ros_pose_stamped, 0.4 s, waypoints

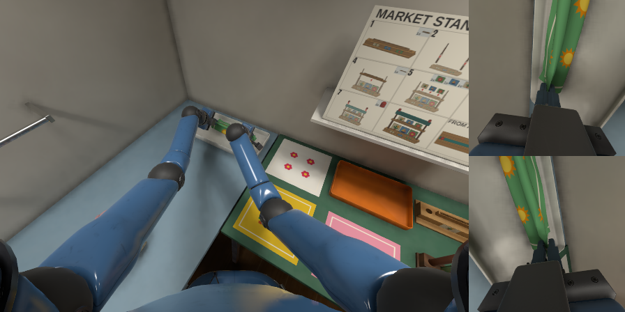R 737 -75 72, 63 -31 -71, 59 -40 70, 9. L 843 106 72, 64 -32 -70, -58 40 -71, 4. Base. Head 0 52. Camera 106 0 711, 62 0 -78, 0 -100 0
right_pose: {position: {x: 0.7370, y: -0.0748, z: 0.0725}, orientation: {x: 0.808, y: 0.449, z: 0.218, w: 0.314}}
right_gripper: {position: 0.0088}
left_pose: {position: {x: 0.8430, y: 0.1064, z: 0.0722}, orientation: {x: -0.446, y: 0.808, z: -0.317, w: 0.219}}
left_gripper: {position: 0.0040}
base: {forward: 0.0000, left: 0.0000, turn_left: 0.000}
head: {pan: 0.001, tilt: 0.901}

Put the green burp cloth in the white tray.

right_pose: {position: {x: 0.7165, y: -0.0636, z: 0.0484}, orientation: {x: 0.820, y: 0.459, z: 0.197, w: 0.279}}
right_gripper: {position: 0.0000}
left_pose: {position: {x: 0.8224, y: 0.1177, z: 0.0483}, orientation: {x: -0.456, y: 0.821, z: -0.278, w: 0.200}}
left_gripper: {position: 0.0004}
base: {forward: 0.0001, left: 0.0000, turn_left: 0.000}
head: {pan: 0.001, tilt: 0.904}
